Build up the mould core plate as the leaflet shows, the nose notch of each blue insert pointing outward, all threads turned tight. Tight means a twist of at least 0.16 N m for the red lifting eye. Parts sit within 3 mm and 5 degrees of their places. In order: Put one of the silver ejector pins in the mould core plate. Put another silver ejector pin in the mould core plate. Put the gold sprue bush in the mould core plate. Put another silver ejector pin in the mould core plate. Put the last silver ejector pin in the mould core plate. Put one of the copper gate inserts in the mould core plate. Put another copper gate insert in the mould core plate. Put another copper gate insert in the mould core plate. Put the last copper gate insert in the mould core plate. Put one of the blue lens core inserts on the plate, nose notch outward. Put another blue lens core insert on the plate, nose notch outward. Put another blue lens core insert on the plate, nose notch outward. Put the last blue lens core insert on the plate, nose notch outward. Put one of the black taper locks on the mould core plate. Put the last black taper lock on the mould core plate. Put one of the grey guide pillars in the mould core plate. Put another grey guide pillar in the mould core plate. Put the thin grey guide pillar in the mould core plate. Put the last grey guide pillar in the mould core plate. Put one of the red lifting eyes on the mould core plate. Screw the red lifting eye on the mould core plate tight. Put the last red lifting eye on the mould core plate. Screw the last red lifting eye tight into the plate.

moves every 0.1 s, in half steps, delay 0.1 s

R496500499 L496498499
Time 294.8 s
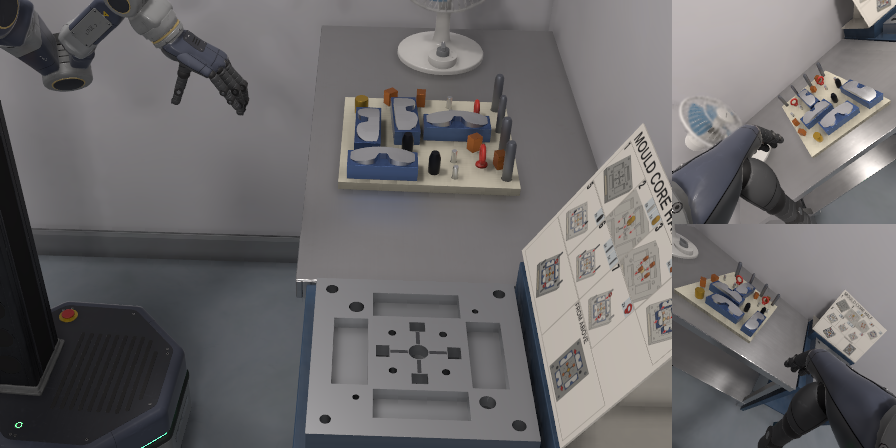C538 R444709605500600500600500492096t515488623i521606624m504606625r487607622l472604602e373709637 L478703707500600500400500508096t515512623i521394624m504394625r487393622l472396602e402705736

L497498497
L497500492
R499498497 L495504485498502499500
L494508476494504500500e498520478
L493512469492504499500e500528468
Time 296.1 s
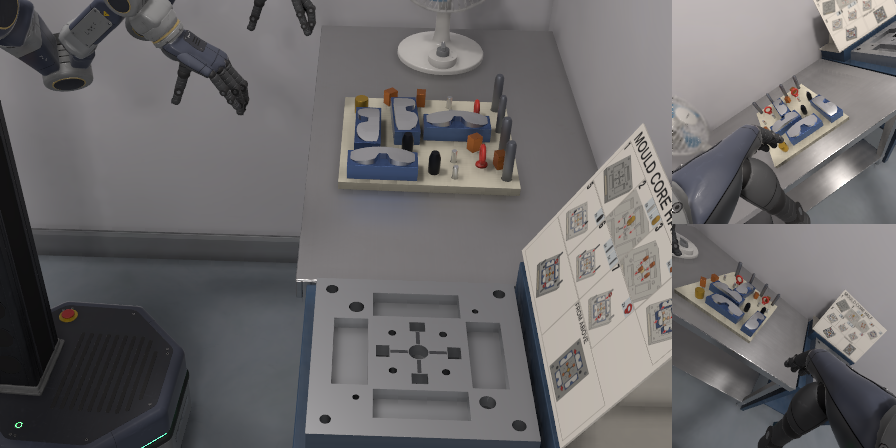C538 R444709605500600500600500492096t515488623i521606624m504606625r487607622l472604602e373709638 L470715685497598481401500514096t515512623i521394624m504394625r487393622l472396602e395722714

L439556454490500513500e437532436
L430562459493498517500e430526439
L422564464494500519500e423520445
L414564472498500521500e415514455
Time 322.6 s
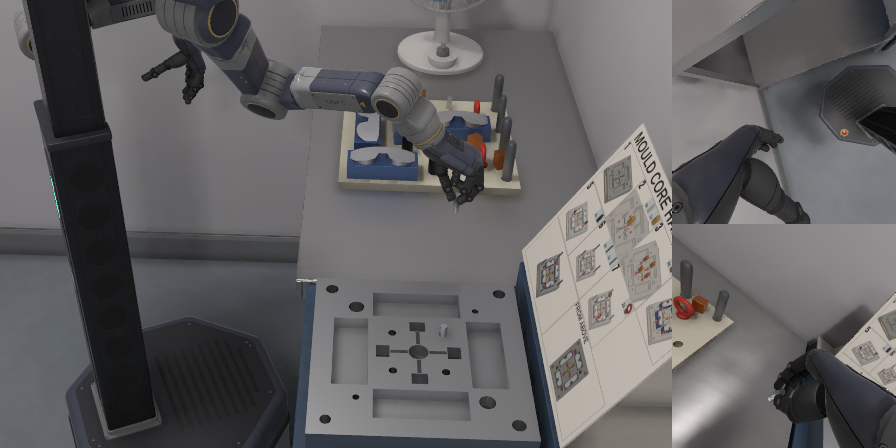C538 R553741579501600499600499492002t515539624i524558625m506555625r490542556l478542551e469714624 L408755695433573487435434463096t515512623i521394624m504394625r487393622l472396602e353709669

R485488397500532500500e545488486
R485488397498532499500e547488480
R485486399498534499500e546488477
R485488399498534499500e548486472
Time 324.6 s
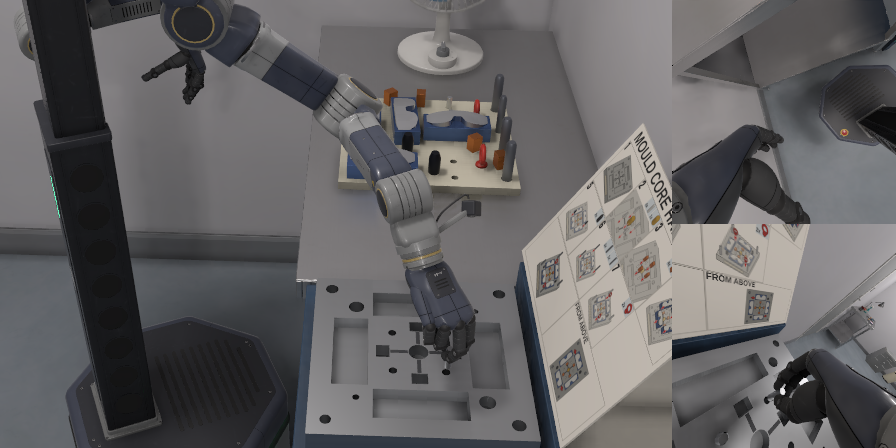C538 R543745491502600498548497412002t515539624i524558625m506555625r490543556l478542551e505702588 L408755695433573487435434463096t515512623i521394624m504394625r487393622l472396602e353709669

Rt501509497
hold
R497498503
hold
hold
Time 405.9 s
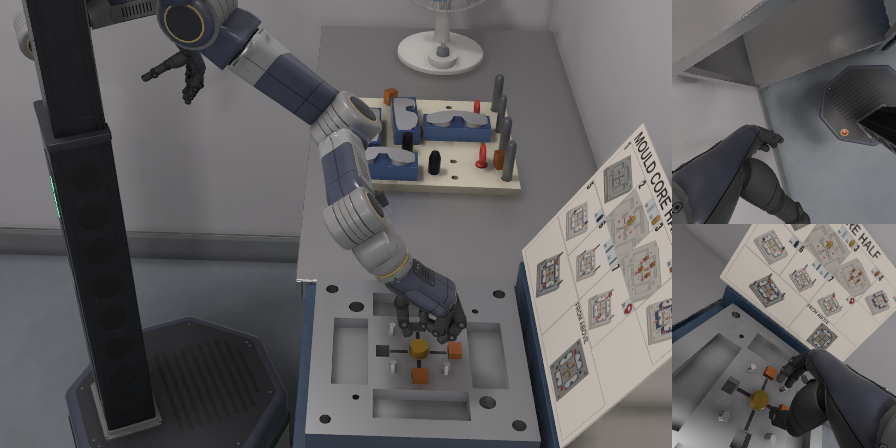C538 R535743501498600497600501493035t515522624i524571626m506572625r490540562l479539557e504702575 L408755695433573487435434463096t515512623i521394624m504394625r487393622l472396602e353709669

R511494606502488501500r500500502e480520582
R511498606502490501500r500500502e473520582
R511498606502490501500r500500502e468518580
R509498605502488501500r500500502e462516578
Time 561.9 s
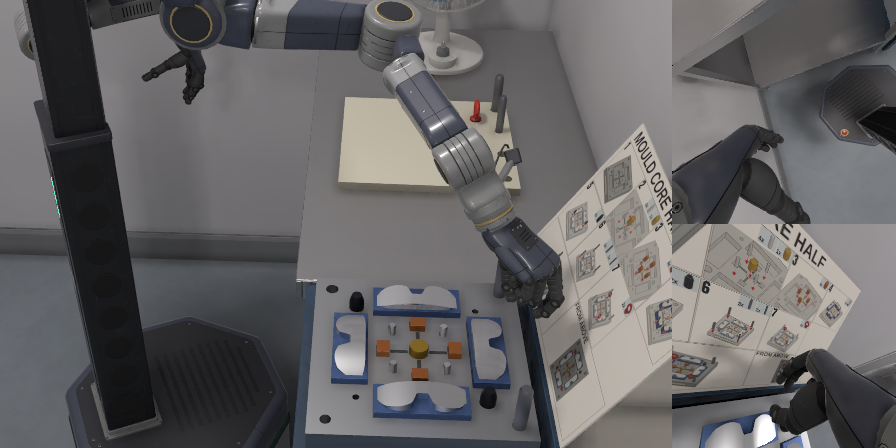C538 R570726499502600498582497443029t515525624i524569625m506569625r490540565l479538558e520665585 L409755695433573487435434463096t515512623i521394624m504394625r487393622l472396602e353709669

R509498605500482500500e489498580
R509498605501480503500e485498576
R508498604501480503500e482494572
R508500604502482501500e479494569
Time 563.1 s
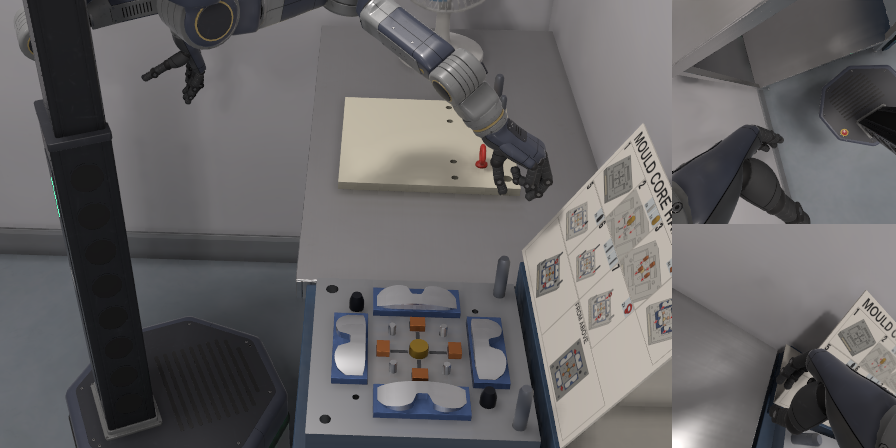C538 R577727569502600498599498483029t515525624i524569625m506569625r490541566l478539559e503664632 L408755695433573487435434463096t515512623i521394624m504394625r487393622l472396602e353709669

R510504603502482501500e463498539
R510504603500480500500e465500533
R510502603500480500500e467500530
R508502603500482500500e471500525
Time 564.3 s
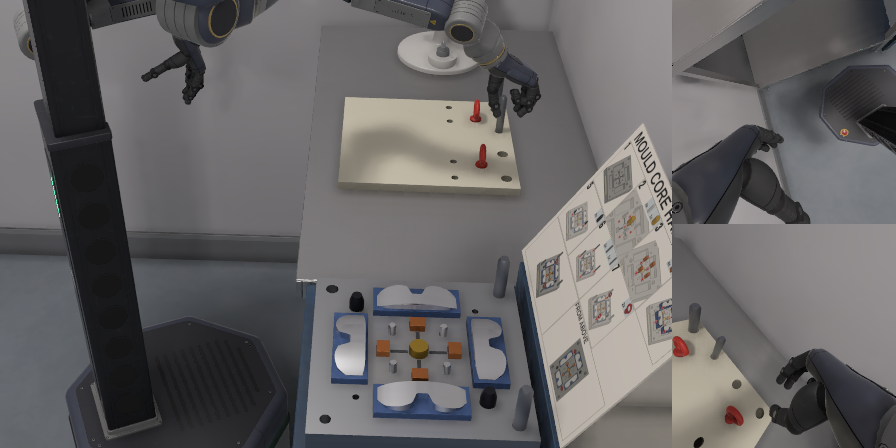C538 R584731640500600500596500527029t515525624i524569625m506569625r490541566l478539559e485665647 L408755695433573487435434463096t515512623i521394624m504394625r487393622l472396602e353709669

R510512599503482499500e507512492
R509516594502484501500e517516485
R508520583502484501500e523516481
R505524567502488501500
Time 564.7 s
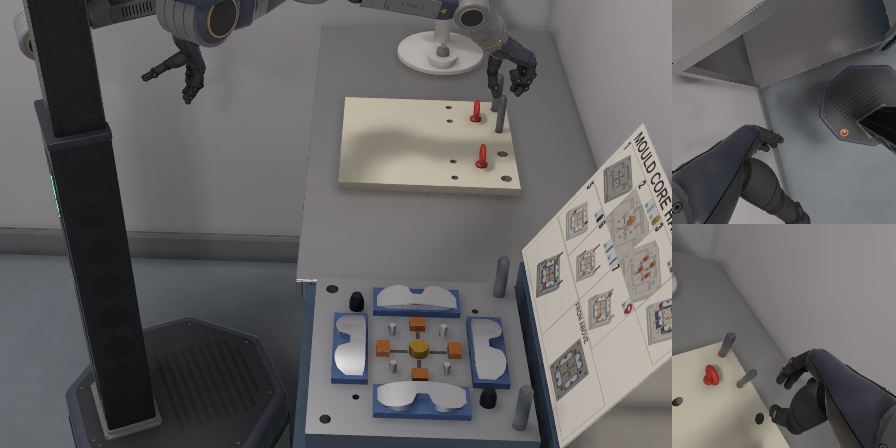C538 R586733662500600500592500540029t515525624i524569625m506569625r490541566l478539559e487668645 L408755695433573487435434463096t515512623i521394624m504394625r487393622l472396602e353709669

R503526542501492498500
R501524520501496498500
R500514506
hold
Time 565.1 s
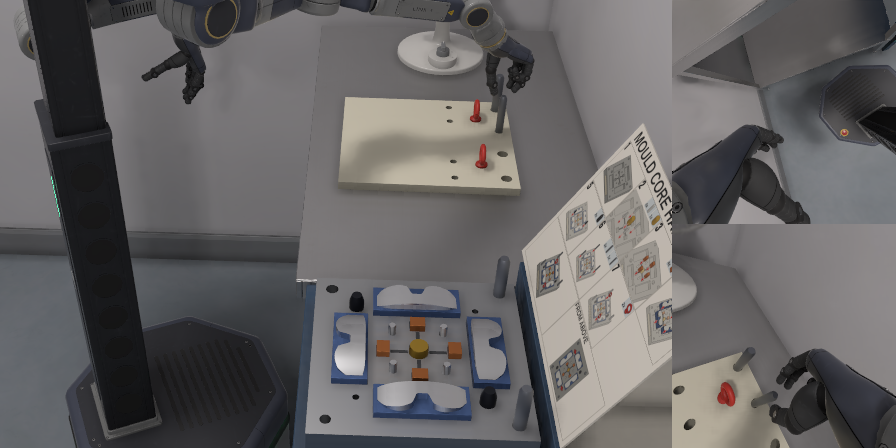C538 R587739673500600500589500546029t515525624i524569625m506569625r490541566l478539559e491672642 L408755695433573487435434463096t515512623i521394624m504394625r487393622l472396602e353709669

hold
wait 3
R500500496
R500500494
hold
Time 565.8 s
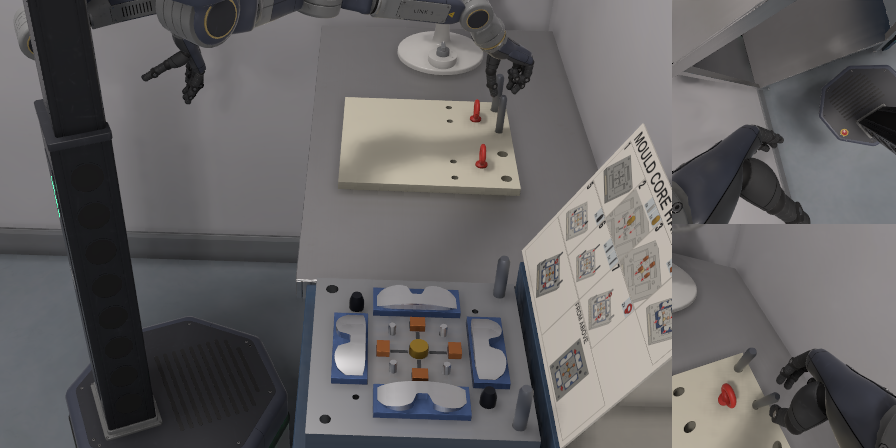C538 R587740673500600500589500546029t515525624i524569625m506569625r490541566l478539559e491672641 L408755695433573487435434463096t515512623i521394624m504394625r487393622l472396602e353709669

hold
hold
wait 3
R497508497500498500500
R497516497
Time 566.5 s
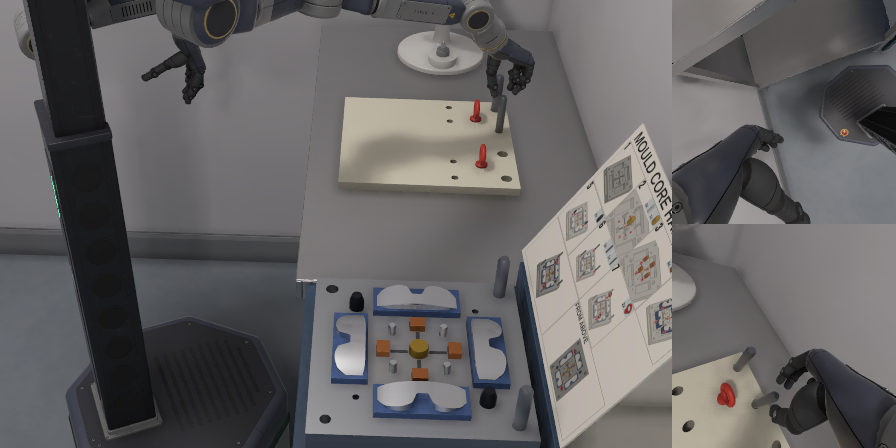C538 R587740673500600500589500546029t515525624i524569625m506569625r490541566l478539559e492672641 L408755695433573487435434463096t515512623i521394624m504394625r487393622l472396602e353709669

R499526497
R499530497
R499528497
R498520499
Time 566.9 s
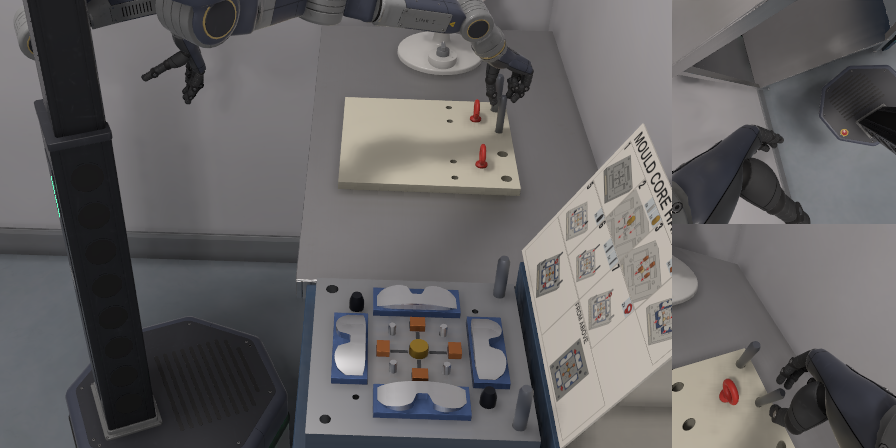C538 R587746673500600500588500547029t515525624i524569625m506569625r490541566l478539559e493675639 L408755695433573487435434463096t515512623i521394624m504394625r487393622l472396602e353709669

hold
R496502499
hold
hold
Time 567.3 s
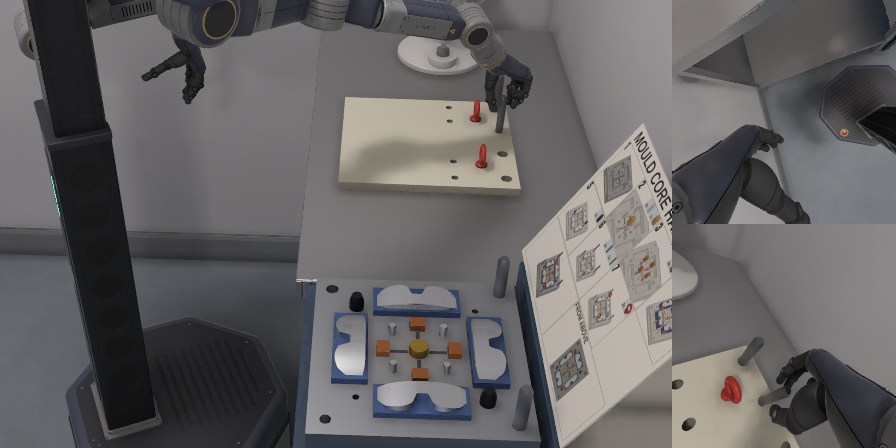C538 R587748673500600500588500547029t515525624i524569625m506569625r490541566l478539559e493677638 L408755695433573487435434463096t515512623i521394624m504394625r487393622l472396602e353709669

R499498497t500505500i500496500m500495500
Ri500495500
Rt500505500i500495500m500495500
Rt500505500i500495500m500494500
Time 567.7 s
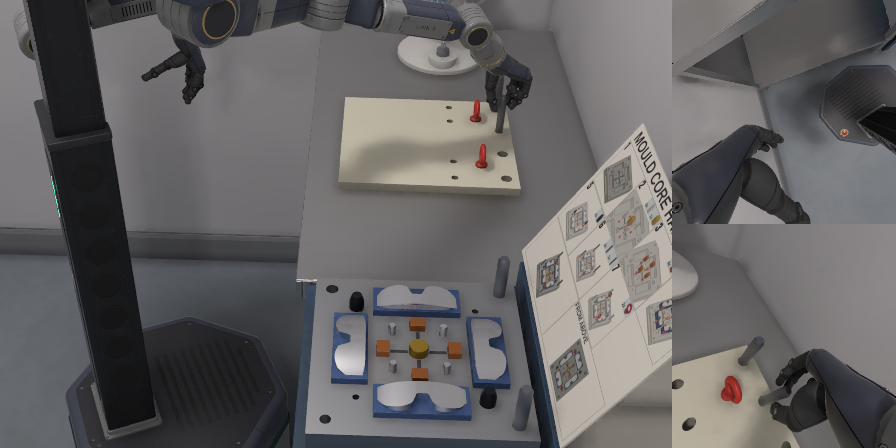C538 R587749673500600500588500547021t515529624i524565625m506565625r490541566l478539559e493677638 L408755695433573487435434463096t515512623i521394624m504394625r487393622l472396602e353709669

Rt500504500i500495500m500495500
Rt500504500i500495500m500494500
Rt500505500i500495500m500494500
Rt500503500i500494500m500494500
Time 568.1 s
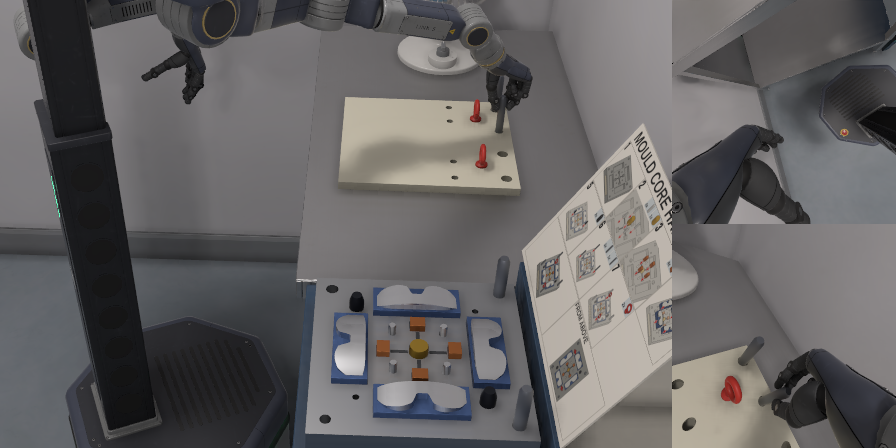C538 R587749673500600500588500547011t515533625i524559626m506559626r490541566l478539559e493677638 L408755695433573487435434463096t515512623i521394624m504394625r487393622l472396602e353709669

Rt500503499i500498499m500498499
Rt500509496i499497498m500497497r500500498l501500499
Rt501516494i499495497m499495496r500500497l501500497
hold
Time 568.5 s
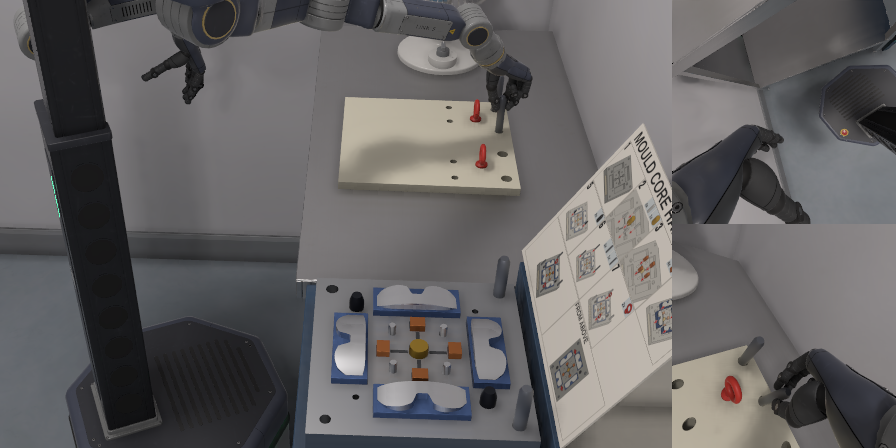C538 R587749673500600500588500547009t515534624i524558625m507557625r490541565l479539559e493677638 L408755695433573487435434463096t515512623i521394624m504394625r487393622l472396602e353709669

R499494497i498493498m499494497r500500497l501500497
R498480499m500493497r500500497l501500498
R497464497t501512496l500500498
R491450486500504500500r500500497l500500498e486470524
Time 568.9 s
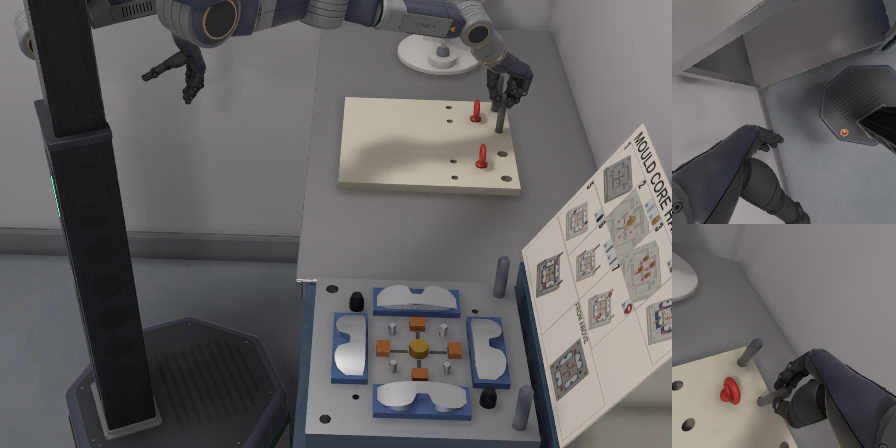C538 R588746673500600500588500547007t516535624i523558625m506557625r490540562l479539555e493676639 L408755695433573487435434463096t515512623i521394624m504394625r487393622l472396602e353709669

R486438471500510500500e471462534
R476436447500518500500r500500497l500501498e454464540
R465440426500526500500e447466541
R459446415499530502500
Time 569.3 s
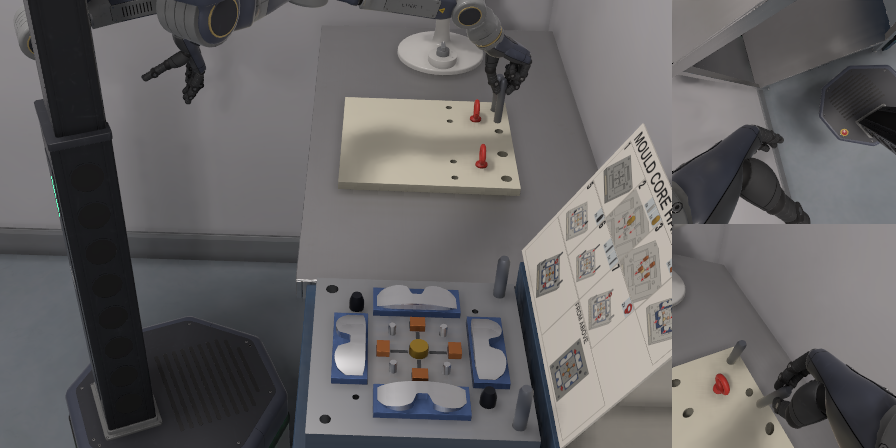C538 R584734664500600500593499537008t516535624i523558625m506557625r490540559l479540553e486669646 L408755695433573487435434463096t515512623i521394624m504394625r487393622l472396602e353709668

R460450413499532502500m500494497r499501498l500501499
R459460408498534499500
R458472406497534501500e465488516
R457482403499536502500i499493497r500502499l500501499e471488512
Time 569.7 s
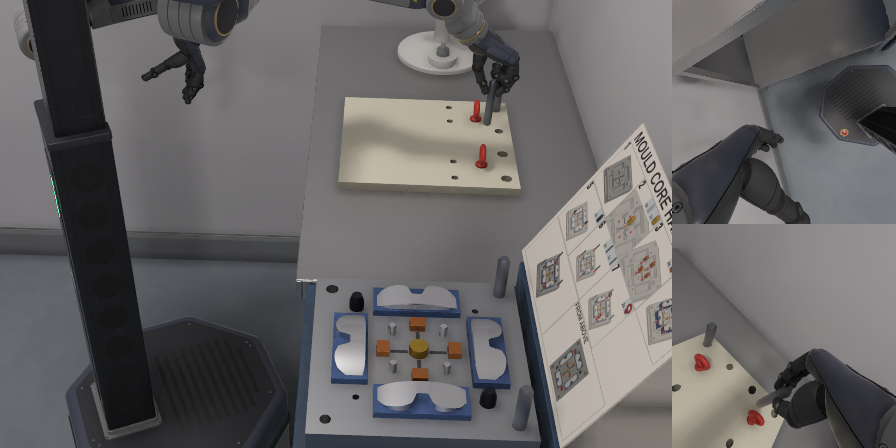C538 R575725645500600500599499513008t516535624i523558625m506557625r490541557l478541552e475664653 L408755695433573487435434463096t515512623i521394624m504394625r487393622l472396602e353709669

R456492400500536500500e479494509
R457498399497536501500e483504506
R457496399497536501500e490504503
R457494399498536499500e496502500
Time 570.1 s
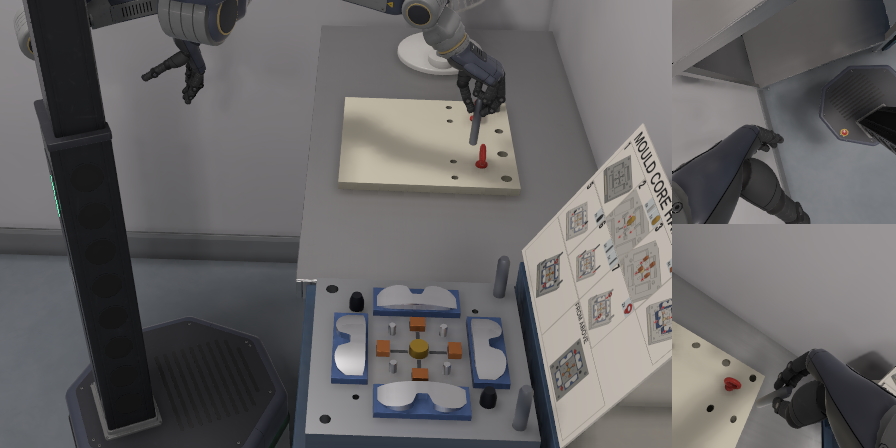C538 R565723623500600500599500486007t516535624i524558625m506557625r490543556l478542551e469663655 L408755695433573487435434463096t515512623i521394624m504394625r487393622l472396602e353709669

R456498400500536500500e500502500
R455498402499536502500e508502497
R456496400497536501500e510500497
R456496400498536499500
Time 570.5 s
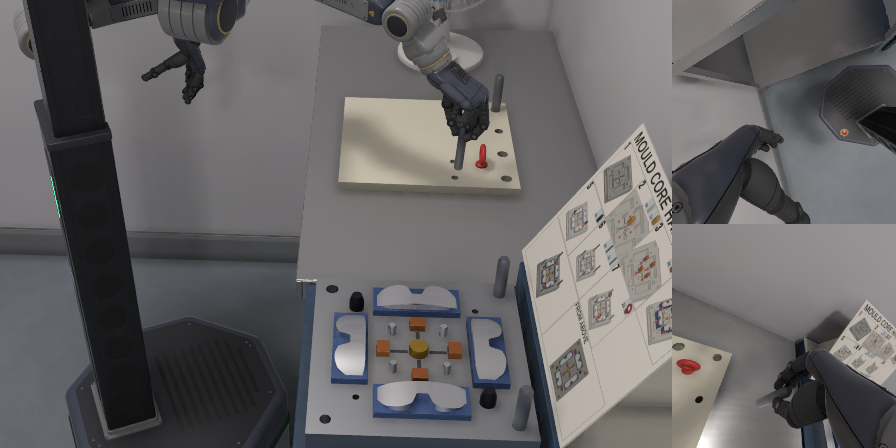C538 R556723601500600500591500459007t516535624i524558625m506557625r490543556l478542551e469663655 L408755695433573487435434463096t515512623i521394624m504394625r487393622l472396602e353709669

R455496402500536500500
R455496402499536502500
R456496400497536501500e536500484
R456498400498536499500e542498480
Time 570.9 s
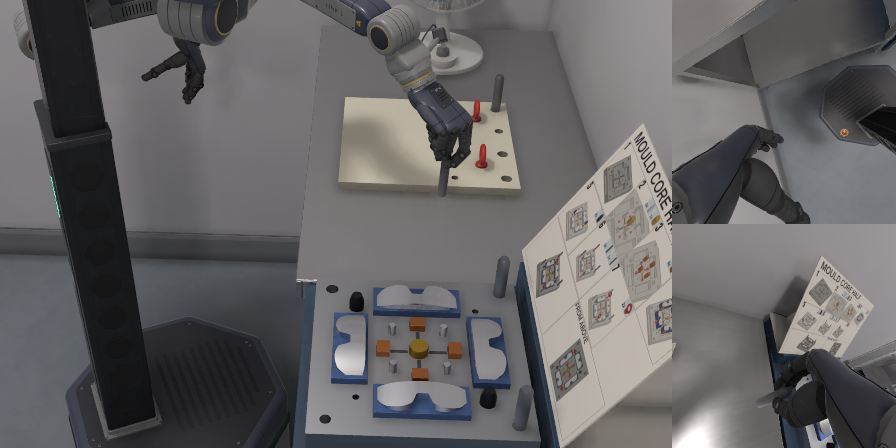C538 R546722579499600499576500435007t516535624i524558625m506557625r490543556l478542551e474664653 L408755695433573487435434463096t515512623i521394624m504394625r487393622l472396602e353709669

R455498402500536500500
R455496402500536500500
R455496402498536499500
R455496402498536499500e557502460
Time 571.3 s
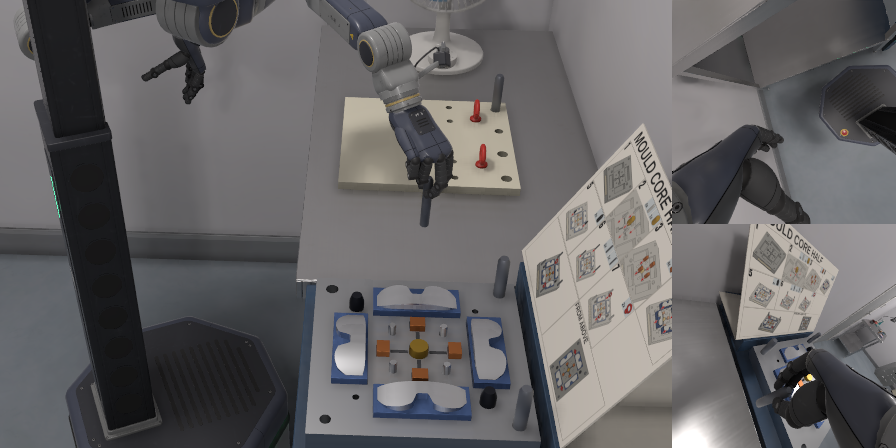C538 R537722558500600499555500417007t516535624i524558625m506557625r490543556l478542551e484664648 L408755695433573487435434463096t515512623i521394624m504394625r487393622l472396602e353709669

R453496402498536499500
R455496402498536499500
R455496402498536499500
R454498404500534500500e560502431
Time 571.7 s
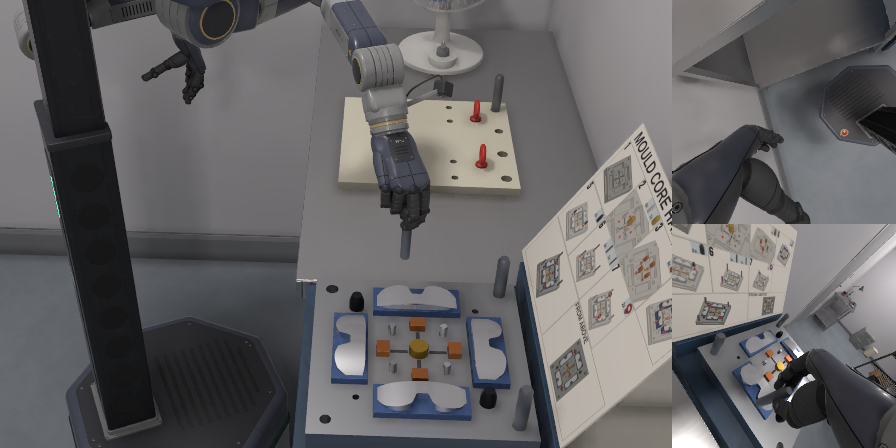C538 R528721536500600498530499405007t516535624i524558625m506557625r490543556l478542551e498665637 L408755695433573487435434463096t515512623i521394624m504394625r487393622l472396602e353709669

R454498404500534500500e557504424
R455498402498536499500e551508417
R455498402497536501500e545506415
R454498404497536501500e538510412
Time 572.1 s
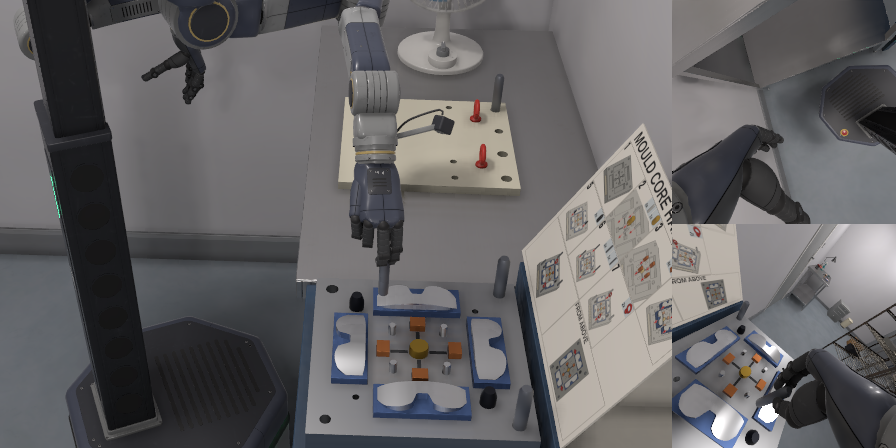C538 R518721514499600499503499400007t516535624i524558625m506557625r490543556l478542551e511666620 L408755695433573487435434463096t515512623i521394624m504394625r487393622l472396602e353709669

R454498404498536499500e532510405
R454502404498536499500e525512406
R454508406498536499500e516514401
R455516409498534499500e507520402
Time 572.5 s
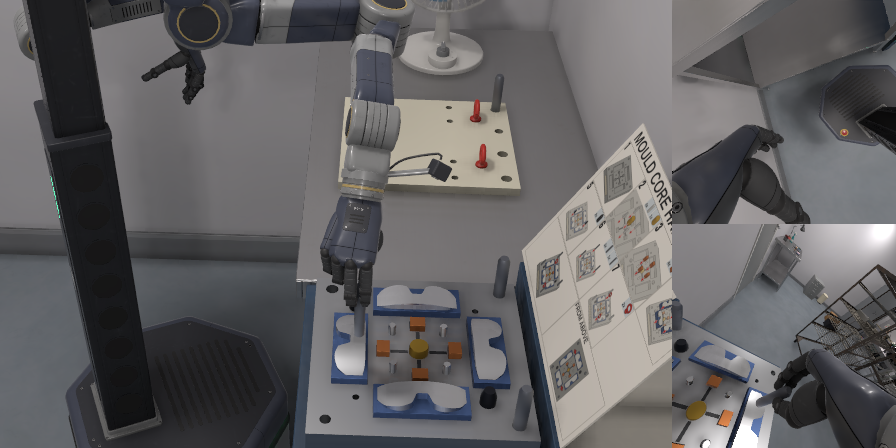C538 R508722492498600498475498403007t516535624i524558625m506557625r490543556l478542551e518668599 L408755695433573487435434463096t515512623i521394624m504394625r487393622l472396602e353709669

R458524412498532499500e499526407
R463528425498528499500e492526417
R469528438498524499500e488522433
R479524457498516499500
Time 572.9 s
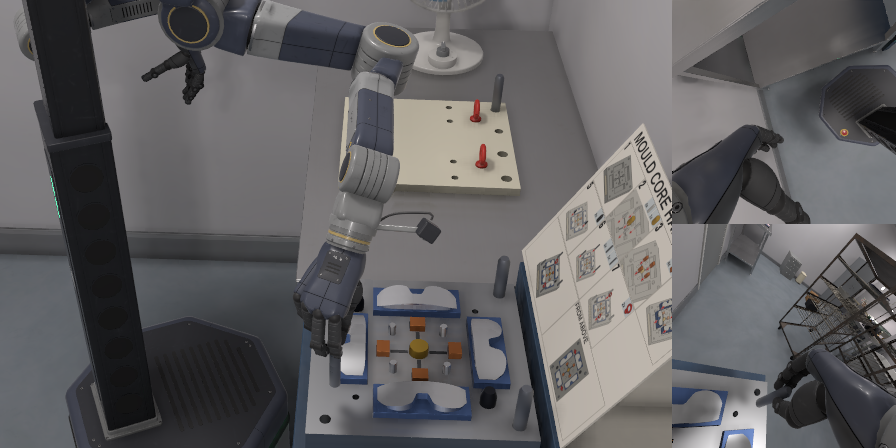C538 R500728473498600498453498412007t516535624i524558625m506557625r490543556l478542551e518673578 L408755695433573487435434463096t515512623i521394624m504394625r487393622l472396602e353709669

R484520476498510499500
R493510491t500512497
R496502499
hold
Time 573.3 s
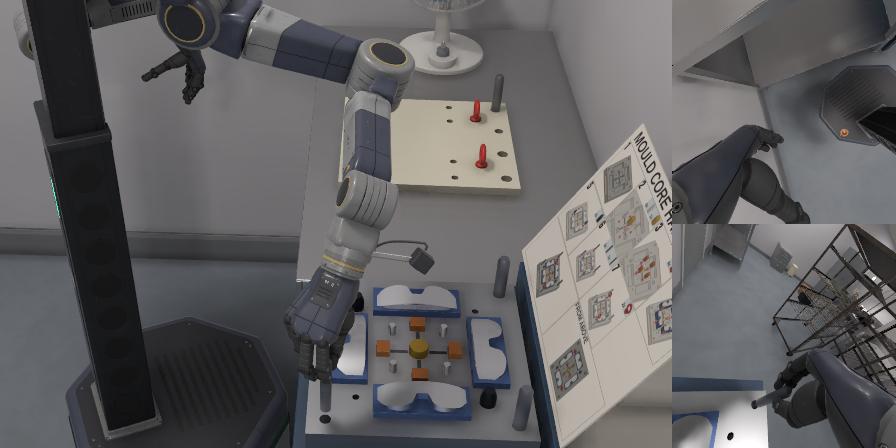C538 R498732468498600498448497415008t516535624i524558625m506557625r490543556l478542551e516677570 L408755695433573487435434463096t515512623i521394624m504394625r487393622l472396602e353709669

hold
hold
hold
R499496504
R498496506
